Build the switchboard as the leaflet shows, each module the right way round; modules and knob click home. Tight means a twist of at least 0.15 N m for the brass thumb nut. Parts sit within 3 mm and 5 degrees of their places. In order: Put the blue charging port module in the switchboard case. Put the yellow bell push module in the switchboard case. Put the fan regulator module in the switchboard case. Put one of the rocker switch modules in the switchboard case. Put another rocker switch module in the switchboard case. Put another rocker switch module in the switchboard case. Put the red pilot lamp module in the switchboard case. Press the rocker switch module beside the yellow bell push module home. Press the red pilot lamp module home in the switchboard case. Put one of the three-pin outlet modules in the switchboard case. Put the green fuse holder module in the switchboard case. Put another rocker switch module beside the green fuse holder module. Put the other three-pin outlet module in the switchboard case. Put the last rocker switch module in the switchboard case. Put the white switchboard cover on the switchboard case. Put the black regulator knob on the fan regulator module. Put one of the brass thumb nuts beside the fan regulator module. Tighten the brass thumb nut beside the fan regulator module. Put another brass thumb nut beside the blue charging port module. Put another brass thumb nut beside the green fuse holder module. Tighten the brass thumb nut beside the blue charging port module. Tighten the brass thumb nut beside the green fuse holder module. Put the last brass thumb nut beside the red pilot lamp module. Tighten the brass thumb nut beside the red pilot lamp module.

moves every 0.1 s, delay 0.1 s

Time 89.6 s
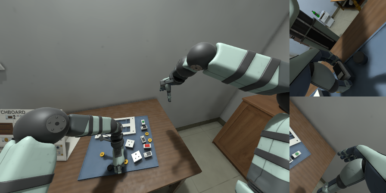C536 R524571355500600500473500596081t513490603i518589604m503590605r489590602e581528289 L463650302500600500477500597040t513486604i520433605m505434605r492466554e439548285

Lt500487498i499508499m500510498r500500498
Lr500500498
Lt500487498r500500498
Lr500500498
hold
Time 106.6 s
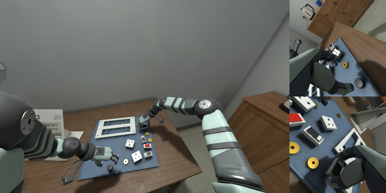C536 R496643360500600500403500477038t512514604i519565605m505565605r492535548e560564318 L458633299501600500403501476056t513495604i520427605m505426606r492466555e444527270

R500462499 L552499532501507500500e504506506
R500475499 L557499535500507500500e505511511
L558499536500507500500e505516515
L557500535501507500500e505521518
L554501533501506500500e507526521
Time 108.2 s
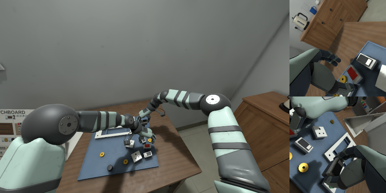C536 R496633360500600500403500477038t512514604i519565605m505565605r492536547e561558317 L501641326500600500400500495056t513495604i520427605m505426606r492466555e448546284

L500528498
L499517499
L499505498
L500499498
Lt500498500i500502500m500502499
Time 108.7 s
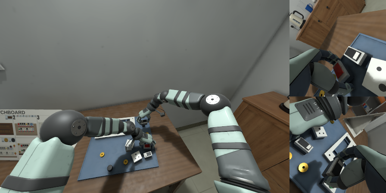C536 R496633360500600500403500477038t512514604i519565605m505565605r492536547e561558317 L501651325500600500400500496056t513495604i520427605m505426606r492466555e448552287

Lt500494500i500506500m500505499
Lt500491500i500509500m500508500
Lt500489500i500511500m500510500
Lt500496500i500505500m500505500
Lt500501500i500501500m501500500
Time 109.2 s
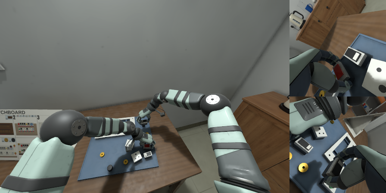C536 R496633360500600500403500477038t512514604i519565605m505565605r492536547e561558317 L501651325500600500400500496041t513488604i520435605m505434605r492466555e448552287

Lt500494500i500501500m500501500r500500499
Lt501488499i499504500m500504499r500500497
Lt501484498i499506499m500507498
Lt501486498i499507499
Lt501486497i500510498m500509498r500500498
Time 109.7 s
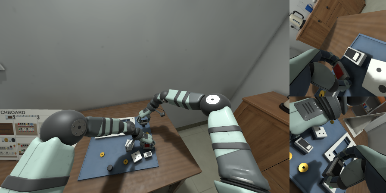C536 R496633360500600500403500477038t512514604i519565605m505565605r492536547e561558317 L501651325500600500400500496039t513486605i520435605m505435605r492466553e448552287

Lr500500498
Lm499508499r500500498
Lt501485498i499507499m499507499r500500498
hold
R500497498 L499498499r500500498
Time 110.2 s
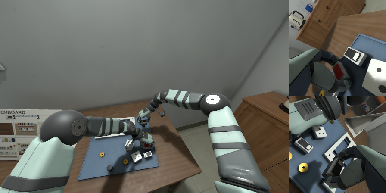C536 R496633360500600500403500477038t512514604i519565605m505565605r492536547e561558317 L501651325500600500400500496038t513487604i520436605m505436605r492466550e448552287

R500489499 L499488499
R499482499 L499475499
R499485498 L500462498r500499499
L500455498
L500458499
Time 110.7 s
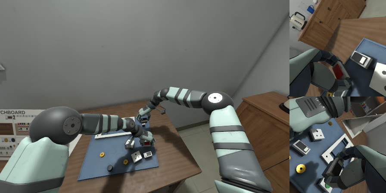C536 R496628360500600500403500477038t512514604i519565605m505565605r492536547e561556316 L501640325500600501400500496038t513487605i520436605m505436605r492466548e447542282

L499468499
L499483498r500499499
R499499499
hold
hold
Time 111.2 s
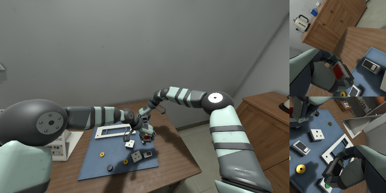C536 R496628360500600500403500477038t512514604i519565605m505565605r492536547e561556316 L501629325500600500400500495038t513487605i520436605m505436605r492464547e446537279

hold
hold
R499499498
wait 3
B499502503
B498507513
B496515527
B493522541
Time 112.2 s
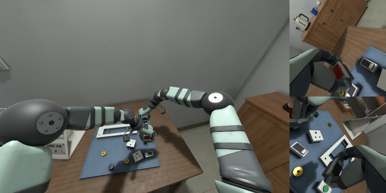C536 R495628360499600500403499477038t512514604i519565605m505565605r492536547e559556315 L500629325499600500400499496038t513487605i520436605m505436605r492464547e445537278

B490529553
L497498498 B488535563
B487539570
B486541575
B485542578
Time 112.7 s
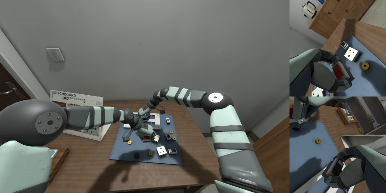C536 R495628359500600500403500477038t512514604i519565605m505565605r492536547e561555315 L501629325500600500400500495038t513487605i520436605m505436605r492464547e446537279

B485541576
Lt500485497m500506498 B486539572
B488535564
B490531556
B492524545
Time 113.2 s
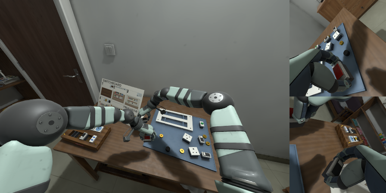C536 R496628360500600500403500477038t512514604i519565605m505565605r492536547e562556316 L502629326500600500400500496038t512487604i520436605m505436605r492464547e447537279

B495517532
B497509517
B501504508
B509502512
B519504525
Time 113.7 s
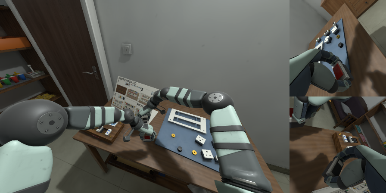C535 R495628360500600500403500477038t512514604i519565605m505565605r492536547e560556317 L501628326499600501400499496038t512487604i520436605m505436605r492464547e446538280

Rt502514498i501494500m499493499r500501500 B529508540
B537511552
B543513561
B548515567
B550516569
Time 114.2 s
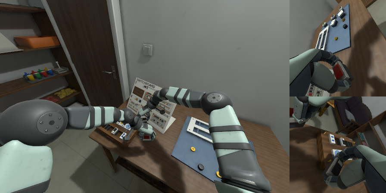C536 R495628360500600500403500477038t513514604i521565605m505565605r492537547e561556316 L501629326500600500400500495038t512487604i520436605m505436605r492464547e446538279

B550515570
B547514568
B543513562
R500498497 B537512552
B529509541
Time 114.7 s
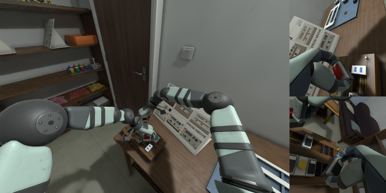C536 R496628359500600500403500477038t513514604i521565605m505565605r492537547e562555315 L501629325500600500400500495038t512487604i520436605m505436605r492464547e447537278

B519505528
B509502514
Rt500514498i499493499 Lt502485498i499508499
hold
hold
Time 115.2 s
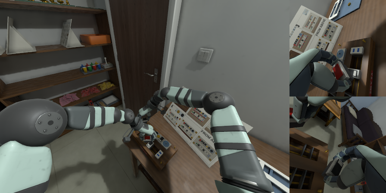C536 R496627360500600500403500477038t513514604i520565605m505565605r492537547e562555316 L501628325500600501400500496038t512487604i520436605m505436605r492464547e446537279

hold
hold
hold
L500499498
hold
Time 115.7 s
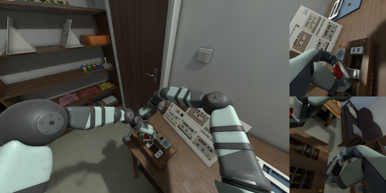C536 R496628360500600500403500477038t513514604i520565605m505565605r492537547e561556316 L501629326500600500400500495038t512487604i520436605m505436605r492464547e447537279

hold
hold
R513499500
R529499501500499500500 L499499500500499500500
R546499502 L501499508502493499500
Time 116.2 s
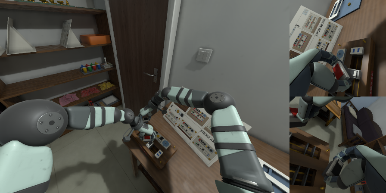C536 R501628360500600500403500477038t513514604i520565605m505565605r492537547e565555315 L501629326500600500400500495038t512487604i520436605m505436605r492464547e447538279

R555499502500499500500 L502499519504486497500
R559499502500499500500 L503500533507478496500
R557499503 L504501543509471496500
R558500503500499499500 L505503547510467496500
R557500503500498499500 L505505545511468497500e508516509
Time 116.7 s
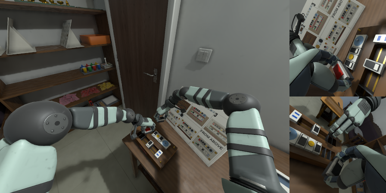C536 R531628363500600500403500475038t513514604i520565605m505565605r492537547e578553309 L503630344503599513411508455038t512487604i520436605m505436605r492464547e449540281

R548499502 L503512532508477499500e502522512
R537498502500499500500 L500518518505486499500e499523513
R519499500 L499513507e501515508
R505499499 Le500508504
hold
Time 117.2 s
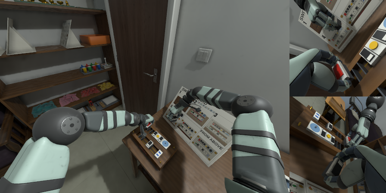C536 R547628364500600500404500473038t513514604i520565605m505565605r492537547e582553307 L504635354500598521424514437038t512487604i520436605m505436605r492464547e449548285

L499499498
L499500499500500500500
L498500503496498501500
L497501506492497501500
L497503506492498501500
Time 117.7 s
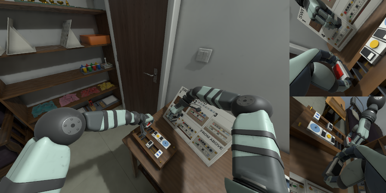C536 R547628364500600500404500474038t513514604i520565605m505565605r492537547e581553308 L503636356499599516425510435038t512487604i520436605m505436605r492464547e449549286

L497505503495499500500
L498508501
L499509500
L500509499
L500507499
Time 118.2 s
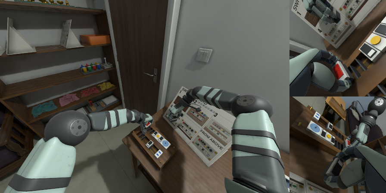C536 R547628364500600500404500474038t513514604i520565605m505565605r492537547e582553307 L503640357499599511426507434038t512487604i520436605m505436605r492464547e450553287

L499504499
L499502499
L500501498499500499500
L500500497498500498500
L498500499495500496500t501485497m500506499
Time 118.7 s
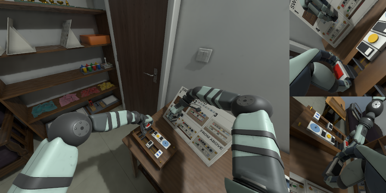C536 R547628364500600500404500474038t513514604i520565605m505565605r492537547e581553307 L503642357500599510426507434038t512487604i520436605m505436605r492464547e450555288

L496501500493500494500
L495501500494500495500
L495501499496500496500
R500499498 L497502498497500499500
L498504498498500501500
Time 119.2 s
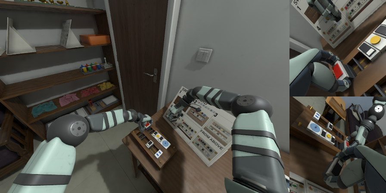C536 R547628364500600500404500474038t513514604i520565605m505565605r492537547e581553307 L502642357507600501426506433038t512485604i520435605m505435605r492464547e446559289

L500506499496500504500
L500507500494500507500
L500507500494499507500
L500506499496499505500
L499503497
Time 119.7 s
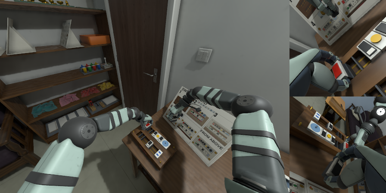C536 R547628364500600500404500474038t513514604i520565605m505565605r492537547e581553307 L502644358499600493427495432037t512484604i520435605m505435605r492464547e452561289

hold
Rt499514497i499493499m501493498
hold
hold
L499501497
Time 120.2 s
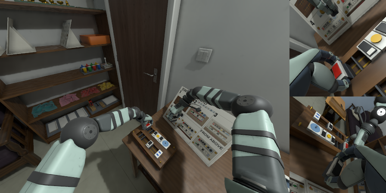C536 R547628364500600500404500474038t511514604i520565605m506565605r492537547e581553307 L503644358499600493427495432036t512484604i520435605m505435605r492464547e452562290

Rt502514498 L499499497t501491499i499508499m500506499
Lt500497500i500503500m500502500
Lt500501500i500499500m500499500
hold
Li500499500m500499500
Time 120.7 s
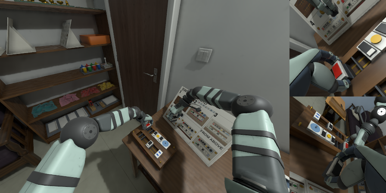C536 R547628364500600500404500474038t512514604i520565605m506565605r492537547e581553307 L503644358499600493427494432040t512486604i520433605m505433605r492464547e452561289

Lt500501500m500499500
Lt500503500i500497500m500497500
Lt500507500i500493500m500493500r500501502
Lt501507501i500494500m500495500r500501504
Li500497500r500501504
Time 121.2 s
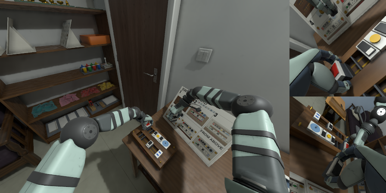C536 R547628364500600500404500474038t512514604i520565605m506565605r492537547e582553307 L503644358498600493427494432051t512491604i520427605m505427605r492465549e452561290

Rt502515498 Lr500501505
Lt500501500r500501504
L499498499t500501500r500501504
L499497499
L499493499
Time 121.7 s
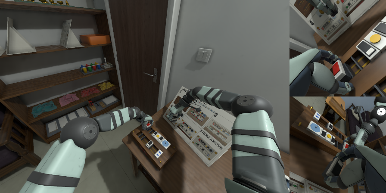C536 R547628364500600500404500474038t512514604i520565605m506565605r492537547e582553307 L503644358498600493427494432054t512494605i520427605m505427605r492466555e452561289

L499485498
L499478498501500500500
L497480496504502500500
L494488492505504500500
L486493487501503503500
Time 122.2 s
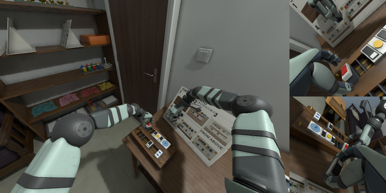C536 R547628364500600500404500474038t513514604i520565605m506565605r492537547e581553307 L501636357498600497425497434054t512494605i520427605m505427605r492466555e450554287

L481498484496501506500
L487507488496500505500
L495517494
L499520498
L497523496
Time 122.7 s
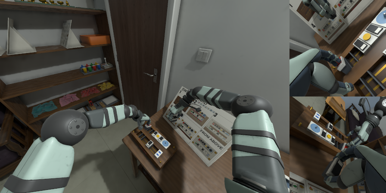C536 R547628365500600500404500474038t513514604i520565605m506565605r492537547e581554308 L497638354493600496424492435055t512494605i520427605m506426604r492466555e449552288

L496523495m500502502
L495522495i500502500
Rt503515497 L495521494i500504501m500506503
Li500505501m499508503
Li500506501m499510502
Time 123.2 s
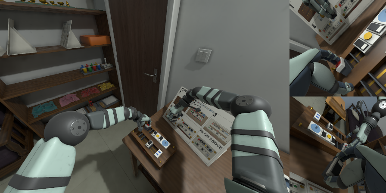C535 R547628365500600500404500474038t514514604i520565605m506565605r492537547e581554309 L498640355496600498424496435061t512494605i520423605m506419605r492466555e448554289

Li500508501m499513501
Rt500514497 Li500510501m499516500
Lm500518500
Li500511500m500519499
Li500512500m500521499
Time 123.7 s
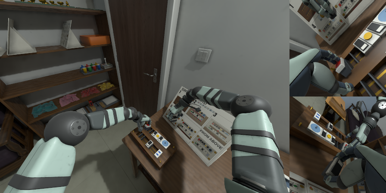C536 R547628365500600500404500474038t514514604i520565605m506565605r492537547e581554308 L498640355496600498424496435061t512494605i520423605m505419606r492466555e448554288

Li500512500m500522498
Li500513501m500523498
Li500513500m499523497
L493512492495500504500m499524497
L496503495497500503500i500513500m499525496
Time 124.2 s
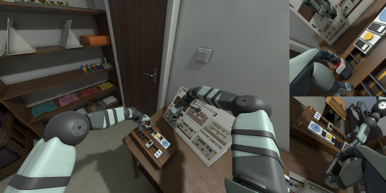C536 R547628364500600500404500474038t514514604i520565605m506565605r492537547e581553308 L498640355496600497424495435055t512494605i520428605m505425605r492466555e448554288

L498496497498500502500m500521496
L498491496
L495485494499500500500i499503501
Rt499514498m499493499 L493479492502500497500i499498501m500507499
L494478495504500496500i500494501m500490503
